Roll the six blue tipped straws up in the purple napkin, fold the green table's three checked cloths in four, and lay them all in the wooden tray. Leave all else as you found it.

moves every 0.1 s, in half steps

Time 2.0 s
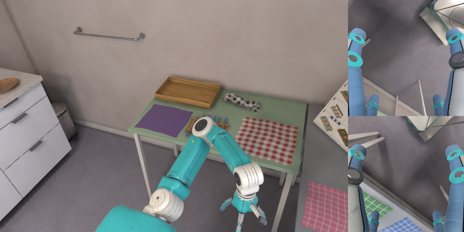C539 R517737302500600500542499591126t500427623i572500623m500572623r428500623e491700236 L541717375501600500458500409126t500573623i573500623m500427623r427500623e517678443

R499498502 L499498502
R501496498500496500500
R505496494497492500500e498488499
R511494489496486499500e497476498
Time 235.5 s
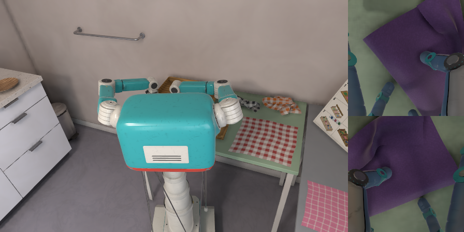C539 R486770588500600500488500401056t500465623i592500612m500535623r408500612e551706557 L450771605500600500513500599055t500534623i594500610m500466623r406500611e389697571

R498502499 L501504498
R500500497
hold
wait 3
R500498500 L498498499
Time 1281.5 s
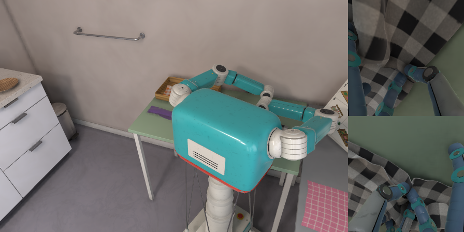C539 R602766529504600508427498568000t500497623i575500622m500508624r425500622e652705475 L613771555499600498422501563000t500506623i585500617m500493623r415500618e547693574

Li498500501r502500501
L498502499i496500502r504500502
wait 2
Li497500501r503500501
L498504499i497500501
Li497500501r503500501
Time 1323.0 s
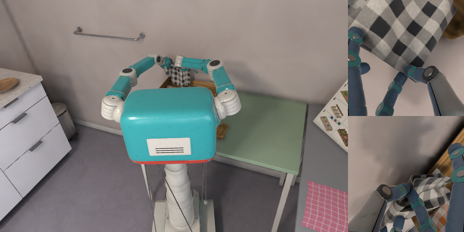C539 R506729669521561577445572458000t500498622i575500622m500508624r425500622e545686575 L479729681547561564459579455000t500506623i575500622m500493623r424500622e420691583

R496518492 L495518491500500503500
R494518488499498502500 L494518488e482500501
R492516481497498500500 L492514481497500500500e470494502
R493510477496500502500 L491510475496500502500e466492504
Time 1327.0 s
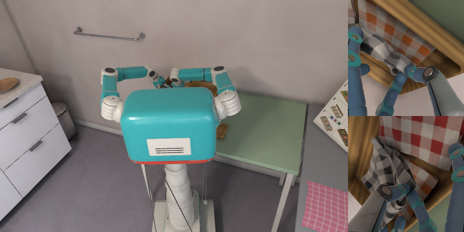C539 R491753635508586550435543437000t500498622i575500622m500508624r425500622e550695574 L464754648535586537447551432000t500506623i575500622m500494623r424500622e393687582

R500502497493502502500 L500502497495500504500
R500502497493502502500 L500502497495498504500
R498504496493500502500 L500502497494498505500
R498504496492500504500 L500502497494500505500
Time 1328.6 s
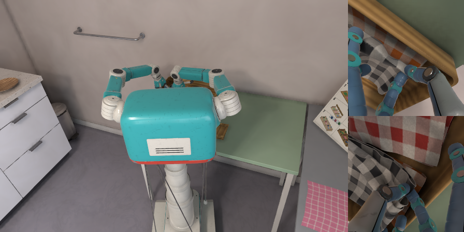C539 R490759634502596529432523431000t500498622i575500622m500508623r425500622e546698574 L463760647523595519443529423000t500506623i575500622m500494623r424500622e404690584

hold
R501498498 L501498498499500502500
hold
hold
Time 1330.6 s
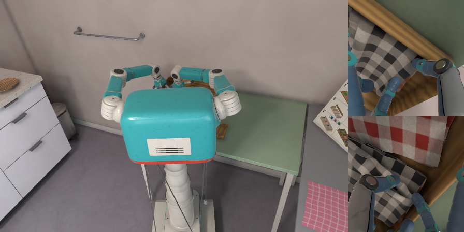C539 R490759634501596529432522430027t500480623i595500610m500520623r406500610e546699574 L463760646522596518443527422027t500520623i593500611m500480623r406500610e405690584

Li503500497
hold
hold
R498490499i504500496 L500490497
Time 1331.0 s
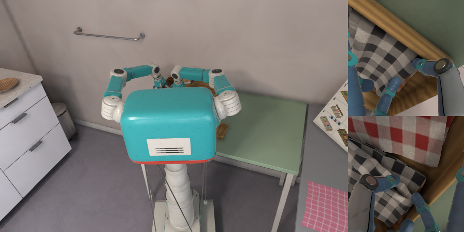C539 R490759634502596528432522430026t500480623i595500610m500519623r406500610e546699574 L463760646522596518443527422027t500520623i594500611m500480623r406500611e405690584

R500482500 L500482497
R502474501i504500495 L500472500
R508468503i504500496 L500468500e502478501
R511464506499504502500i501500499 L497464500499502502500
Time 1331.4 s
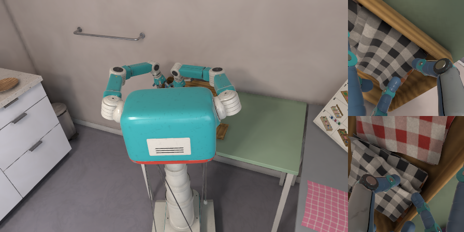C539 R491754635502596528431521431026t500480623i596500609m500519623r406500610e546696574 L463754647521596518443527423027t500520623i594500611m500480623r406500611e404687584

R511464506499508502500 L494460498499502504500
R514468505498510503500i501500499 L492462497498502506500
R516470505498512503500 L491462498497504508500
R518468506498514503500 L490462500495504506500
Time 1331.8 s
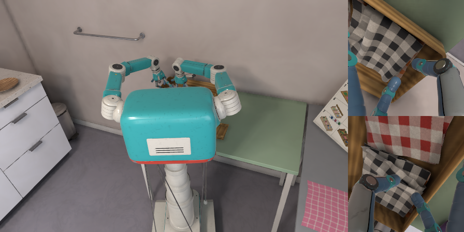C539 R494748636502596526426519435026t500480623i595500610m500519623r406500610e548693575 L461747647518597516440524423027t500520623i594500611m500480623r406500611e405682584

R516468505498514503500 L488464499495504506500
R513472503498512503500 L490464497498504506500
R513474503498510503500 L492468497498502506500
R510478503499508502500 L494476498498502506500
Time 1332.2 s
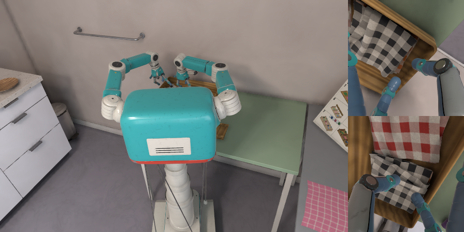C539 R497742637501597524419516443026t500480623i595500610m500519623r406500610e550690575 L459740647513598513437518424027t500520623i594500611m500480623r406500611e406679584

R508484503500506500500 L496482499
R503492500500504500500 L498488499
hold
hold
L500498497
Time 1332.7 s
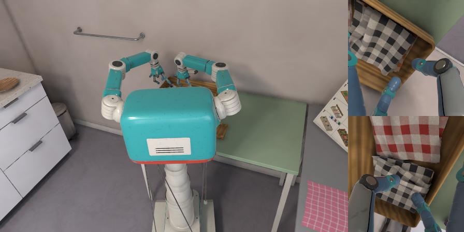C539 R498741638502597524418515445026t500480623i595500610m500519623r406500610e550689575 L458738647512598512437518424027t500520623i594500611m500480623r406500611e406678584

hold
hold
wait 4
R502496494500498500500t500491500m500509500 L501496498500504500500t500506500m500494500
R506496489497496500500t500485500m500515500 L501498498502506501500
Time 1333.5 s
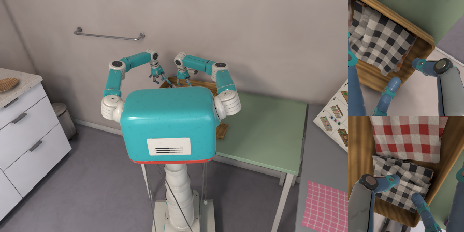C539 R498741637502597524418515444030t500478623i595500610m500521623r406500610e550689575 L458738647513598512436518425029t500521623i594500611m500479623r406500611e406678584

R509494485497496500500 L504498498503510502500t500505500
R513494480498496499500 L504498498502512504500m500497500
R517494478498494499500 L507498498502514504500
R518494476496492499500 L507498498503516502500
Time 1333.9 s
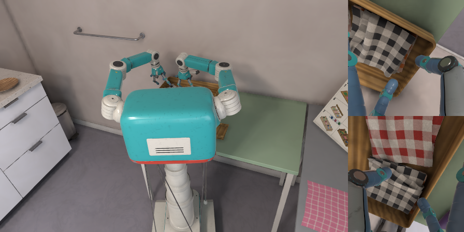C539 R500740634502597523420515441055t500465623i595500610m500534623r406500610e556689574 L459739647511599513431517430039t500526623i594500611m500474623r406500611e407678584

R518492473496490499500e534494496 L506498499503516502500
R518492473496490499500e530492498 L504498498503516502500
R518492473497492500500 L507498498505516504500
R518492473497492500500 L506498499505516504500
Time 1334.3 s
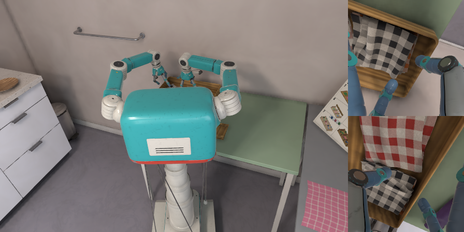C539 R505739628500598520425513435056t500465623i595500610m500534623r405500610e563688574 L461739647511598514421517441039t500526623i594500611m500473623r406500611e408678584

R518492473496492499500 L507498498502516504500
R517494475496492499500 L507498498502516504500
R517494475496492499500 L506498499503516502500e506494499
R520492475496492499500 L506498499503516502500
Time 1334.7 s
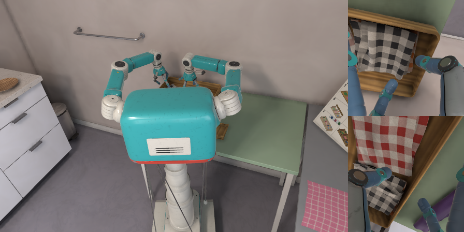C539 R508738623500599517429512430056t500465623i595500610m500534623r405500610e569688572 L462739647510598514414516452039t500526623i594500611m500473623r406500611e410678584

R518492473497492500500 L507498498505516504500
R518494473497492500500 L507500498505516504500
R516494477496492499500 L506498499503516502500
R513494477497492498500 L507498498503516502500
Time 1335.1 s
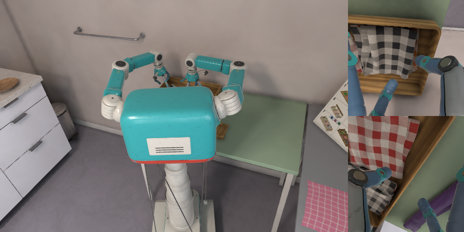C539 R512738618499599515433510426056t500465623i595500610m500534623r405500610e574688570 L463740647510598516409515462039t500526623i594500611m500473623r406500611e411678584

R508494481498494499500 L508502496502516504500
R501496483497494500500 L509504495502516504500
R497498488497494500500 L510504497503516502500
R493498489498494499500 L510504497503516502500
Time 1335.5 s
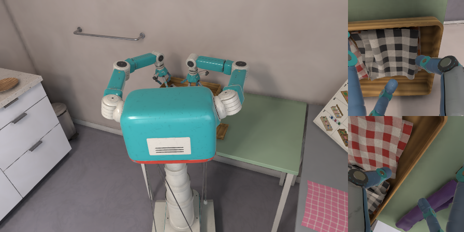C539 R513737614498599513438509422056t500465623i595500610m500534623r405500610e576687570 L465741646509598517404513475039t500526623i594500611m500473623r406500611e412679584

R493498489498494499500 L509506495500516503500
R494498488498494499500 L509506495500516503500
R494498488498494499500 L511506496502516504500
R493498489498494499500 L511506496502516504500
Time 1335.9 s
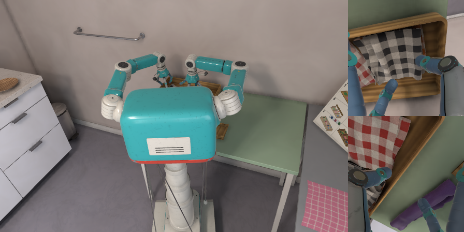C539 R511738612499599511441509419056t500465623i595500610m500534623r405500610e576688570 L468743646509598516401511488039t500526623i594500611m500473623r406500611e414680584

R493498489 L511506496502516504500
R493498489500496500500 L511506496503516502500
R493498489500494500500 L511504496502516501500
R494498488498494499500 L511504496500516503500
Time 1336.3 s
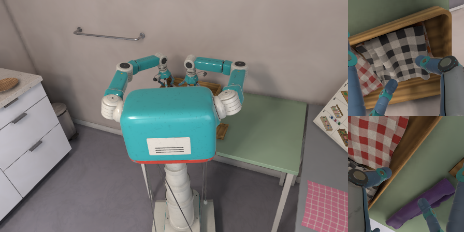C539 R510738610499599511444508418056t500465623i595500610m500534623r405500610e575688570 L470745645509598517400509498039t500526623i594500611m500473623r406500611e416682584

R494498488498494499500 L511506496502516504500
R493498489498494499500 L511506496502516504500
R493498489498494499500 L509506495502516504500
R494498488498494499500 L508506496503516502500
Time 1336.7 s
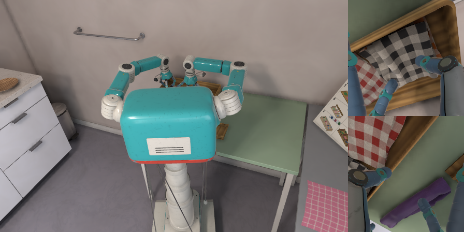C539 R508738608499600510448508415056t500465623i595500610m500534623r405500610e574688570 L472747645508598516401506512039t500526623i594500611m500473623r406500611e419683584

R494498488497494500500 L511506496502516501500
R493498489 L511506496500516503500
R495498491500496500500 L511506496502518504500
R496498489500494500500 L511506496502516504500
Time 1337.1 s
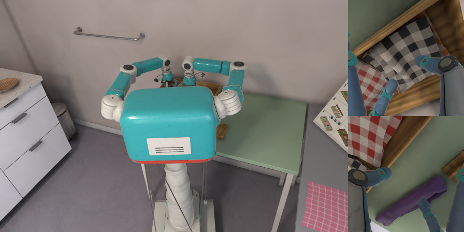C539 R507738606499600508451507413056t500465623i595500610m500534623r405500610e574688571 L474748644508598516403504524039t500526623i594500611m500473623r406500611e421685583

R494498488498494499500 L511504496503516502500
R494498488498494499500 L511506496503516502500
R491498488498494499500 L511506496500516503500
R491498485498492499500 L511508496500514503500
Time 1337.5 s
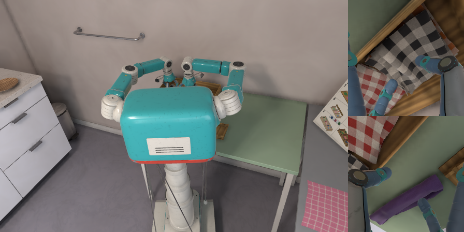C539 R506738603499600507456506410056t500465623i595500610m500534623r405500610e573688571 L477751643508598516407501537039t500526623i594500611m500473623r406500611e423686583

R489500479497490500500 L508510496502510501500
R485504471496490499500 L506514495502508501500
R481508465494488498500 L506516495
R479508461494486498500 L508518496e510508497
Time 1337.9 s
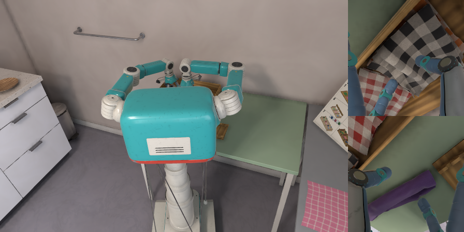C539 R502740598500600504463504407056t500465623i595500610m500534623r405500610e571689571 L479754643508598517410500543039t500526623i594500611m500473623r406500611e425688583

R479508461496486499500 L506518495e508506499
R481506465496486499500 L506514495
R485502473496490499500 L505510496
R490502480497494500500 L502508497
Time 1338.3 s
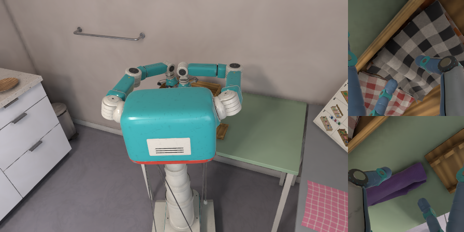C539 R499742591500600501472501404056t500465623i595500610m500534623r405500610e569691572 L480758642508598517409500542039t500526623i594500611m500473623r406500611e427690582

R496500489
R498498496
hold
hold
L501502498
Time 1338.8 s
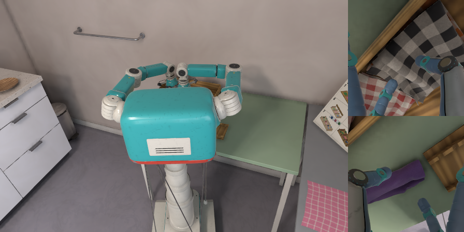C539 R498742589500600500474500404056t500465623i595500610m500534623r405500610e568691572 L480759642508598517409500542039t500526623i594500611m500473623r406500611e427690582

L502506497
L504510495
L502514494
L502516494
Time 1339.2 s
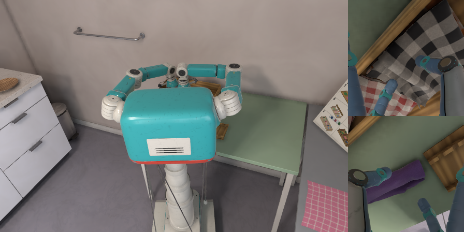C539 R498742590500600500474500404056t500465623i595500610m500534623r405500610e568691572 L481762642508598517409500542039t500526623i594500611m500473623r406500611e427692582

L502518497
L501518498
L500516497
L498510499
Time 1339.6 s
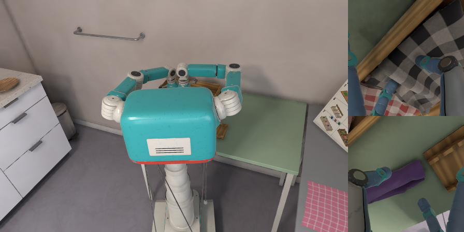C539 R498742590500600500474500404056t500465623i595500610m500534623r405500610e568691572 L481766641508598516409500542039t500526623i594500611m500473623r406500611e428695581

L498506499
hold
hold
hold
L501498498
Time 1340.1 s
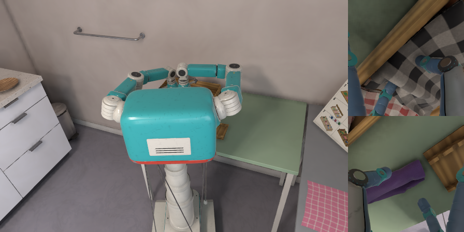C539 R498742590500600500474500404056t500465623i595500610m500534623r405500610e568691572 L481767641508598517409500542039t500526623i594500611m500473623r406500611e429696581

L501500498
hold
L500500497
L498502499
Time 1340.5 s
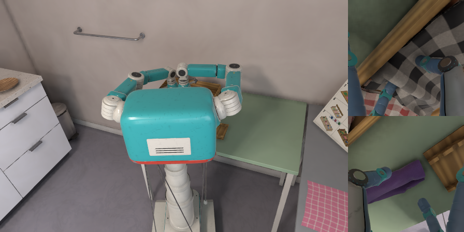C539 R498742590500600500474500404056t500465623i595500610m500534623r405500610e568691572 L481768641508598517409500542039t500526623i594500611m500474623r406500611e429696581

L498502499
L501502498
hold
L500500497
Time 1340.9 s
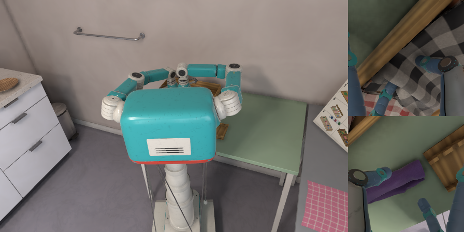C539 R498742589500600500474500404056t500465623i595500610m500534623r405500610e568691572 L481769641508598517409500543039t500526623i594500611m500474623r406500611e429697581

hold
Lm500499501
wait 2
L501500498t500510500m500489501
L502500497t500516500m500483501
L505500496t500516500m500482500
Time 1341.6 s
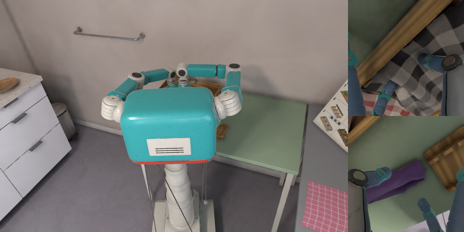C539 R498742589500600500474500404056t500465623i595500610m500534623r405500610e568691572 L481769641508598517409500542052t500534623i594500611m500468623r406500611e430697581

L505500496t500512500m500485500
L506500495m500489499
L506500495t500503500m500498500
L506500495t500489499i501500499m500517498r499500499
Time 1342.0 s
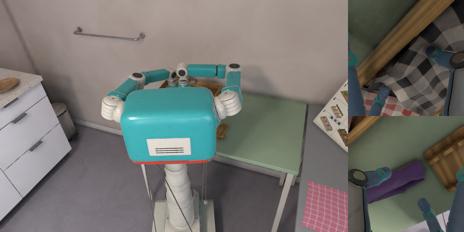C539 R498742590500600500474500404056t500465623i595500610m500534623r405500610e568691572 L483769641508598517409500542075t500544623i594500611m500455623r406500611e431697580

L506498495t500478496i498500501m500532492r501500501
Lt500473493i496500503m500536487r504500503
L502500497i495500504m500524491r505500504
Lt500493499i496500503m500507500r506500504
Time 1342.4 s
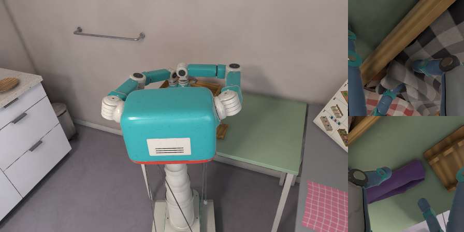C539 R498742590500600500474500404056t500465623i595500610m500534623r405500610e568691572 L484769640507598517409500542020t500521618i588500615m500487615r409500613e431697580

Lt500500503m500496506r506500504
Lt500503504i498500501m500493506
Lt500501503m500495504r505500503
Lt500499502i501500499m500499503r503500502
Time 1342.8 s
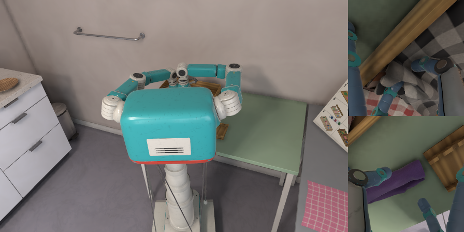C539 R498742590500600500474500404056t500465623i595500610m500534623r405500610e568691572 L484769640508598517409500542019t500519620i584500618m500486619r416500618e431697580

Lt500493499i501500499m500509498r501500500
Lt500485494i499500500m500519490
L498498499t500490496i496500502m500513493r502500501
L498496499t500497499i495500503m500504499r505500502
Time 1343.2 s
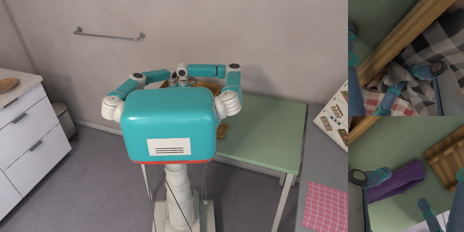C539 R498742590500600500474500404056t500465623i595500610m500534623r405500610e568691572 L483769640508598517409500542001t500510619i583500618m500495617r418500618e431697580

L498494499t500501501i494500503m500499502r506500503
Lt500502502m500497503r503500502
L498494499t500502502i499500500m500496503r499500499
Li504500498r495500497
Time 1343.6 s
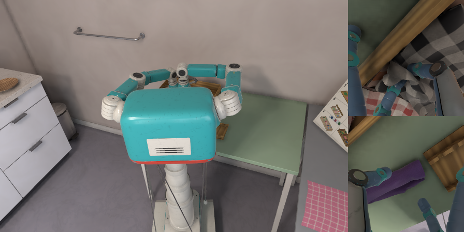C539 R498742590500600500474500404056t500465623i595500610m500534623r405500610e568691572 L483769640508598517409500542006t500512621i578500620m500492620r422500621e431697580

L498494499t500501501i507500496m500497502r493500496
Lt500501501i508500496r492500496
Lt500501501i507500496m500498501r493500496
Li506500496r494500496
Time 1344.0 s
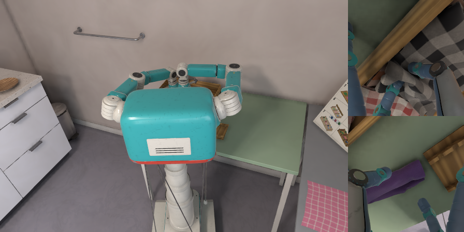C539 R498742590500600500474500404056t500465623i595500610m500534623r405500610e568691572 L483768640508598517409500542010t500513622i587500616m500490621r413500616e430697581

Li504500497r495500497
Li504500497m500499501r496500497
Lt500501500r497500498
Li503500498r498500498
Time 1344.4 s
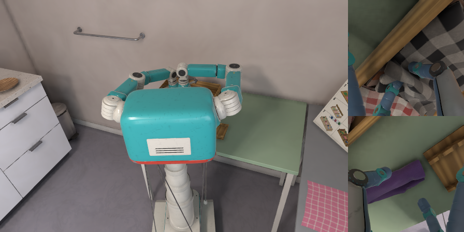C539 R498742590500600500474500404056t500465623i595500610m500534623r405500610e568691572 L483768640508598517409500542012t500514622i592500612m500488622r407500612e430697581

hold
Lr498500499
Li501500499
Li501500499m500499500
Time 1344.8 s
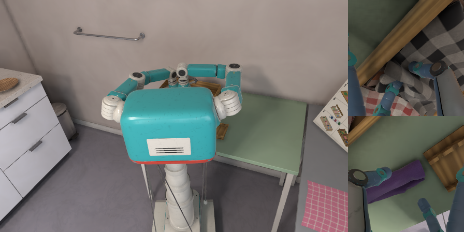C539 R498742590500600500474500404056t500465623i595500610m500534623r405500610e568691572 L483768640508598517409500542012t500514622i594500611m500488622r407500612e430697581

Lt500505501i502500498m500493501
L498498499t500513501i503500497m500484501r498500498
L497498500t500517501m500480501r498500498
Lt500515500
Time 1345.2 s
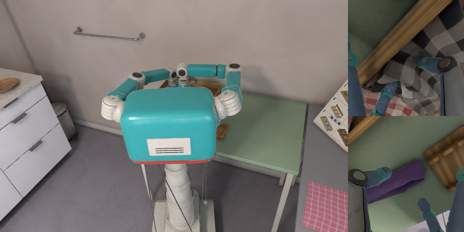C539 R498742590500600500474500404056t500465623i595500610m500534623r405500610e568691572 L483768640508598517409500542036t500525623i593500611m500476623r405500609e430697581

L498496499t500511500
L498496499t500507500
Lt500504500
L498498499
Lt500498500
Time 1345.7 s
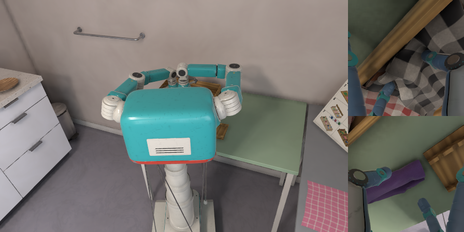C539 R498742590500600500474500404056t500465623i595500610m500534623r405500610e568691572 L482768641508598517409500542056t500536623i593500611m500467624r404500608e430697581

Lt500497500
Lt500497499m500506498r501500501
Lt500494499i501500499m500512497r503500503
Lt500495499i498500502m500510498r505500504
Li497500502m500505499r505500504
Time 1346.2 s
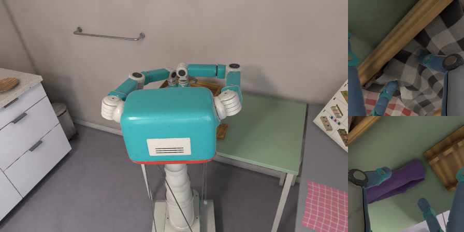C539 R498742590500600500474500404056t500465623i595500610m500534623r405500610e568691572 L482768641508598517409500542041t500530622i592500612m500476621r406500611e430697581

Li499500501m500501500r505500504
Lm500500501r504500503
Lt500500501m500499501
Li502500499r499500500
Li502500498
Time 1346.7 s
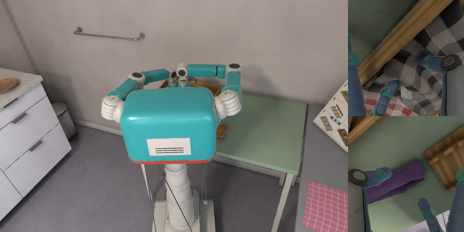C539 R498742590500600500474500404056t500465623i595500610m500534623r405500610e568691572 L482768641508598517409500542039t500529623i591500613m500476622r410500614e430697581

Li502500498r498500498
Li503500497r498500498
hold
Li502500498r498500498
L502496497t500502500m500496501r498500498
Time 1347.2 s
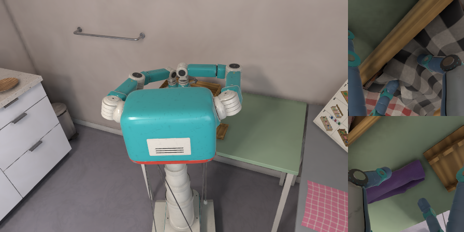C539 R498742590500600500474500404056t500465623i595500610m500534623r405500610e568691572 L482768641508598517409500542039t500529623i590500614m500476622r408500612e430697581

L505496496t500504500m500491501r497500497
L506496495t500506500m500489501r497500498
L505498496i504500497
L505498496m500495500r498500499
